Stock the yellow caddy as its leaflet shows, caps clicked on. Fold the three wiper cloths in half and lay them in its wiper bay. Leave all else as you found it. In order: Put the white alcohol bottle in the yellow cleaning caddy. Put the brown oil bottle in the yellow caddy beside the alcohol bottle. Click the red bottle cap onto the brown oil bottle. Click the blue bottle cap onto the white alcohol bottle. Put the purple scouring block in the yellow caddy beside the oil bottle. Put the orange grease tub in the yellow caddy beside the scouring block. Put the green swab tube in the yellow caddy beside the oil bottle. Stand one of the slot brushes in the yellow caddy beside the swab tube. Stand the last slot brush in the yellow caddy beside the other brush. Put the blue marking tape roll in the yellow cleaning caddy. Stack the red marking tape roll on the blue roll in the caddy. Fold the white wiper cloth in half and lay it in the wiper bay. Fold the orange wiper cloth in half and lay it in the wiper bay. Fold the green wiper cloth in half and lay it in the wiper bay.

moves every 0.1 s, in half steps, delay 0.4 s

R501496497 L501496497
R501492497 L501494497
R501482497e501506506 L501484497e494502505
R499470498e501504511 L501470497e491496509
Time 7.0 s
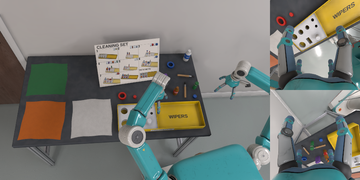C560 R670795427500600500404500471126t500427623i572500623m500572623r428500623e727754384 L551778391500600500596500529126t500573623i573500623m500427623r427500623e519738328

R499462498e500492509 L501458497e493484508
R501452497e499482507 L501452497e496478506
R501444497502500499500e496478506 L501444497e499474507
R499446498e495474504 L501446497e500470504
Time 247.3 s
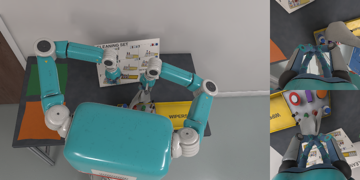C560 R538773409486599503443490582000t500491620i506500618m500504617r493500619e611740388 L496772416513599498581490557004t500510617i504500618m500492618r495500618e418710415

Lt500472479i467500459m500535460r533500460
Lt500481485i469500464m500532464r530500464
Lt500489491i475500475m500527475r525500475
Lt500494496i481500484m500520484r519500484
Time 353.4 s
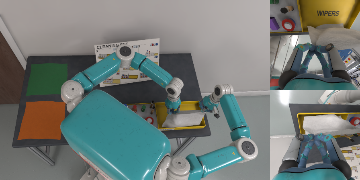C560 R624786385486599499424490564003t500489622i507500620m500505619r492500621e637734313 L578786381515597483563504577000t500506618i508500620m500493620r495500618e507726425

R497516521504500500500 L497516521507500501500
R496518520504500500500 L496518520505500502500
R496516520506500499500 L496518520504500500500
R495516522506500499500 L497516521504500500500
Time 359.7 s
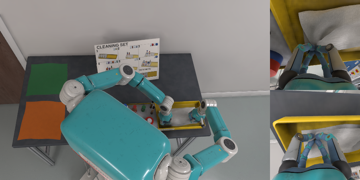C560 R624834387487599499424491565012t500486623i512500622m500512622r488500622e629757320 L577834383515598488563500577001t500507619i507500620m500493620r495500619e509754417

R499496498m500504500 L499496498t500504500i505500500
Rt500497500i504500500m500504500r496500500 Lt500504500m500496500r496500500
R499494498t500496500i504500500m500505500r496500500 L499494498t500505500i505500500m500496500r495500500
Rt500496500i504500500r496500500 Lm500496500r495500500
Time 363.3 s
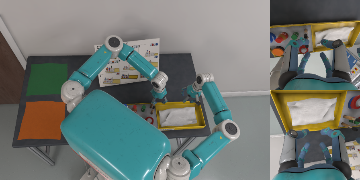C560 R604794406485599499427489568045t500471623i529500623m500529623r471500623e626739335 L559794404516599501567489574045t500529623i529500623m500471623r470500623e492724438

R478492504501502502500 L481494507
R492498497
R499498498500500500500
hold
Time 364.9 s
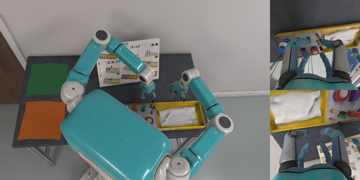C560 R586792410483599501431488571045t500471623i529500623m500529623r471500623e620739342 L545792410517599500570488570045t500529623i529500623m500471623r470500623e477721445

B484502560
B483504566
R501500502 L501498502500498500500 B484505567
B486507564
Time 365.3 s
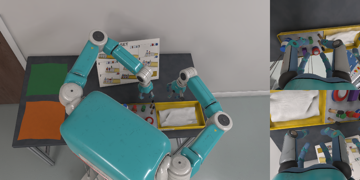C560 R582793412483598500427488567045t500471623i529500623m500529623r471500623e618739345 L541792410517599501567488574045t500529623i529500623m500471623r470500623e470721441

B490509552
B494511535
R503500501 B497512518
B498513512
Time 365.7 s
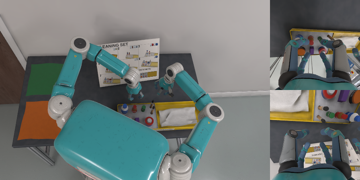C560 R564792416483599497418488556045t500471623i529500623m500529623r471500623e611739356 L524792407517599504554487583045t500529623i529500623m500471623r470500623e450721429

R502496495 L502496495500502500500 B497513514
B497514520
L498498496 B497515531
R496498502 B497516536
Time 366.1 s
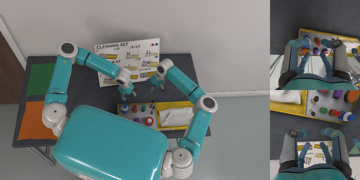C560 R554793420484599495413488547045t500471623i529500623m500529623r471500623e606739365 L515792408516599506545487588045t500529623i529500623m500471623r470500623e439721421

B497517542
L498496501 B497519548
B497521552
B497523557
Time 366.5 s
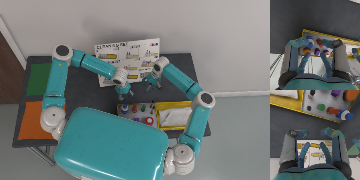C560 R548792423484599495410487541045t500471623i529500623m500529623r471500623e604739372 L510792408516598507540487591045t500529623i529500623m500471623r470500623e433721417

R498498501 B497525561
B497528564
L499498498 B497531566
L499498498500498500500 B497534567
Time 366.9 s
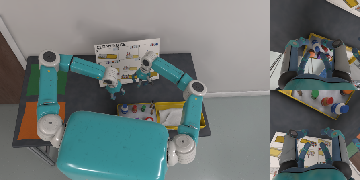C560 R532792430485599492404488527045t500471623i529500623m500529623r471500623e595739388 L496792409515598509526487596045t500529623i529500623m500471623r470500623e419721406

R500498500 L500498500 B497537571
R497498499 B498540573
B499542575
L499498498 B500545576
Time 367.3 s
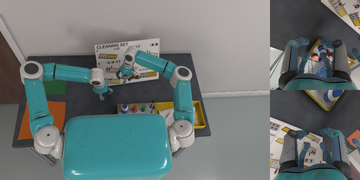C560 R508792435487599489401488506045t500471623i529500623m500529623r471500623e579739408 L478792407513599512505488599045t500529623i529500623m500471623r470500623e403721388

B502548578
B504551583
B507554573
L496500502 B508556558
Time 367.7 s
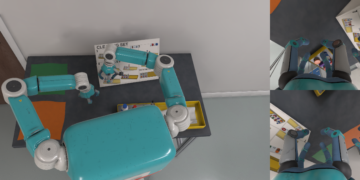C560 R482792435490599486402488483045t500471623i529500623m500529623r471500623e557739424 L459792401509599514481488597045t500529623i529500623m500471623r470500623e391721364

B508559551
B507561544
B506564540
L500498500 B506566535
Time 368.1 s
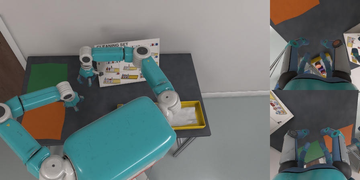C560 R452792426494599484411488457045t500471623i529500623m500529623r471500623e527739437 L439792388505598517455488588045t500529623i529500623m500471623r470500623e383721334

B505568529
B504570524
R502498499 B504571518
B503573510
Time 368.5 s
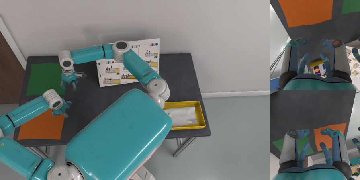C560 R430792417498599483421488439045t500471623i529500623m500529623r471500623e501739443 L425792377502599517438488577045t500529623i529500623m500471623r470500623e382721313

L501498502500502500500 B502574503
B501576498
B501576493
hold
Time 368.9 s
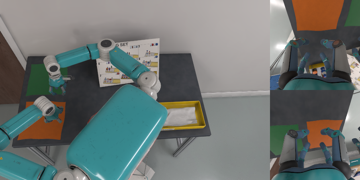C560 R416792409500599483431488429045t500471623i529500623m500529623r471500623e483739444 L417792368499598517427488568045t500529623i529500623m500471623r470500623e383721298

R502496499
hold
hold
L500496496
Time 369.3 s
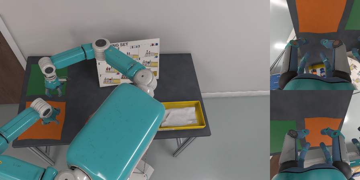C560 R412792407501599483433488426045t500471623i529500623m500529623r471500623e478739445 L415792366499598517426488566045t500529623i529500623m500471623r470500623e384721295

hold
hold
L503500505
hold
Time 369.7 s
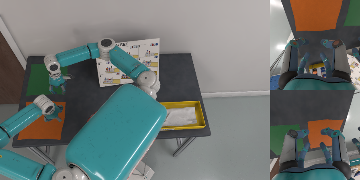C560 R417792411500599483430487430045t500471623i529500623m500529623r471500623e484739445 L417792370499599517429488569045t500529623i529500623m500471623r470500623e383721300

hold
R500510491 L499512494 B502499512
R495530489 L493532490
R496552497 L496550495
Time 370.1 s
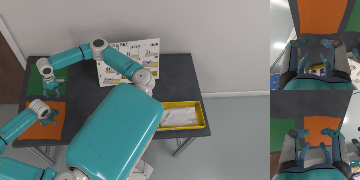C560 R412793408501599483433488427045t500471623i529500623m500529623r471500623e479739445 L414793367499599517426488566045t500529623i529500623m500471623r470500623e383721296

R501564497 L500560491
R511562490501502502500 L507564488501504502500
R514564498501506502500 L507566497
R509568505500506500500 L502570504500504500500
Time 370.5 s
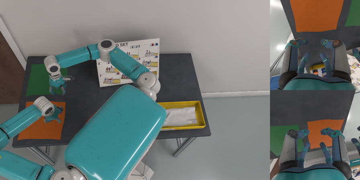C560 R415795410499599483430487430045t500471623i529500623m500529623r471500623e483741445 L416796369499599517429488569045t500529623i529500623m500471623r470500623e381724301

R507568501 L502570499500504500500
R508566494500502500500 L503566492e507538505
R508564494501504502500 L504562494501504502500
R505552497 L501550497
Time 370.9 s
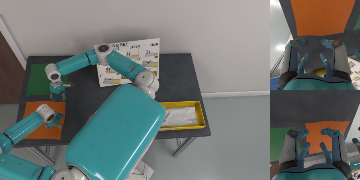C560 R415810409499599483429488430045t500471623i529500623m500529623r471500623e482749443 L416810367499599517429487569045t500529623i529500623m500471623r470500623e382733300

R502536499498502501500 L501536497
R502516499 L500518496
R502502499 L503504496
hold
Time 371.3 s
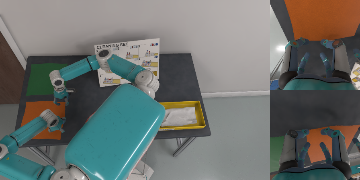C560 R417826408499599483428488432045t500471623i529500623m500529623r471500623e484757441 L416826366499599517431487571045t500529623i529500623m500471623r470500623e384742301

hold
hold
hold
R503496496
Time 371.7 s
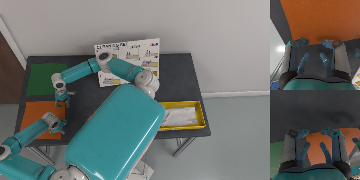C560 R417831408499598482427487433045t500471623i529500623m500529623r471500623e484760439 L416831366500599517432487572045t500529623i529500623m500471623r470500623e385746301

hold
R504496498
hold
hold
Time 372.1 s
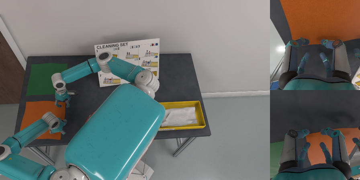C560 R417831408499598482427487433045t500471623i529500623m500529623r471500623e484760439 L416831366500599517432487572045t500529623i529500623m500471623r470500623e385746301

hold
R497500495500498500500 L500500496
R494504492500496500500 L498502492500502500500
R492506488500494500500 L496506487
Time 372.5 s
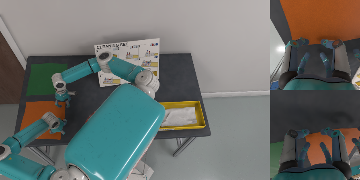C560 R417831408499598482427487433045t500471623i529500623m500529623r471500623e484760439 L416831366500599517432487572045t500529623i529500623m500471623r470500623e385746301

R491508486502492499500 L495508485502502499500
R489508486501490502500 L495510485502504499500
R489508486501492502500 L496510487
R492512488500494500500 L497512490
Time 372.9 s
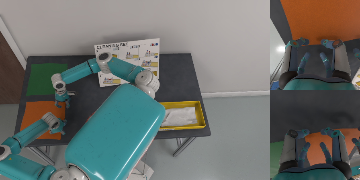C560 R417832407499598482428487432045t500471623i529500623m500529623r471500623e484761438 L416832365500599517432487572045t500529623i529500623m500471623r470500623e384746301

R494514492500494500500 L498514492
R497514495 L498512496
R501510497e495500494 L500508500
R502504499
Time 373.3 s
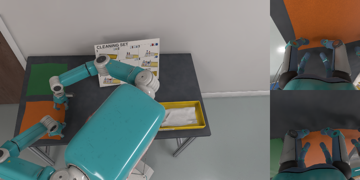C560 R414834404500598483432487427045t500471623i529500623m500529623r471500623e481762434 L414834363501598518434487574045t500529623i529500623m500471623r470500623e384747298

L502502499500502500500
hold
hold
R500502500i499500500
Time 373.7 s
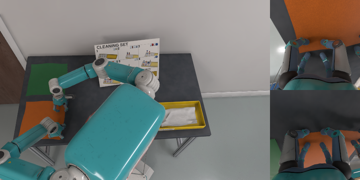C560 R413837403501598483434487426045t500471623i529500623m500529623r471500623e479762431 L414837362500598518434487574045t500529623i529500623m500471623r470500623e384749297

R498502501t500504499i493500498m500493498r506500499 L499502498t500495499i494500499m500506499r506500499
R497502504t500512496i483500493m500483494r516500494 L498504496t500488496i484500494m500516494r517500494
R497502504t500514495i481500492m500481493r519500493 L498504496t500486495i481500493m500519493r519500493
R496500502t500517493i477500489m500477489r523500489 L498500496t500483492i476500488m500524488r523500488
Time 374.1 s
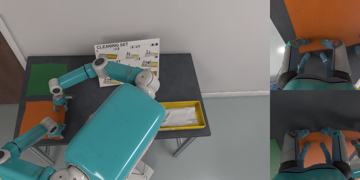C560 R413837403500599483434487426045t500471623i529500623m500529623r471500623e479762431 L414837362500598517434487574044t500529623i529500623m500471623r470500623e384749297

R496498502t500512495m500484492r516500492 L498496496t500488495i483500492m500517492r516500492
Rt500493505i512500507m500512507r489500507 L498498496t500508505i511500507m500490507r490500507
R498496501t500492505i509500507m500507506r493500506 L498498496t500506505i505500505m500496505r495500506
R497498504t500500501i498500501m500496500r503500501 L497498495t500508506i511500507m500489507r489500507
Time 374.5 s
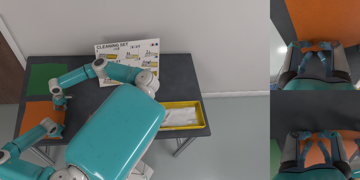C560 R413838404501598483434487426021t500481620i515500618m500516619r484500619e479762431 L413838361500598517434487574022t500519620i517500619m500484619r483500619e384749297

R497498504t500512494i482500490m500482490r518500490 L497498495t500499500i499500500m500501500r501500500
R496498502t500516491i477500485m500477485r523500485 Lt500501502i503500503m500496503r497500503
R496498502t500513493i482500488m500482488r517500488 L498500496t500496499i497500500m500504499r505500499
Rm500482488r516500489 L496500495t500499501i502500502m500498502r499500501
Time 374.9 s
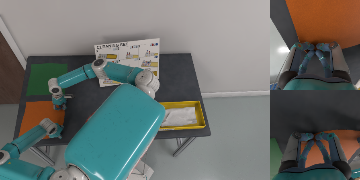C560 R412838404501598483434487426018t500483621i514500620m500514620r486500620e478762430 L413838361501598518434487574016t500516621i514500619m500487620r487500620e384749296

R498498501 Lt500496499i497500499m500504499r505500498
R496498502t500509495i483500489m500482488r517500489 L496500495t500491495i488500494m500513493r514500492
R496498502t500507496i486500491m500484490r514500491 L495500494t500497501i500500502m500501502r502500501
R497498504t500492506i508500506m500507506r492500506 Li502500503m500498503r499500503
